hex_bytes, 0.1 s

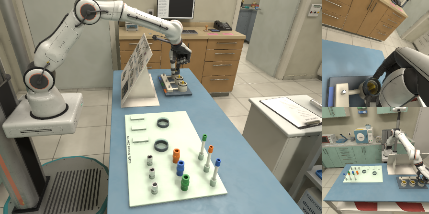R 109 471 1228, 0 100 -1, 43 1 90, 28, tips 21 32 177, 22 102 178, 9 62 105, -14 57 93, -31 56 84. Base. Camera 541, 2 52 86, 100 -4 0

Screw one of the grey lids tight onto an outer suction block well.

8018037FB7F47FE83AE938008297F38007DA7F3800800800800800800800800800800800800
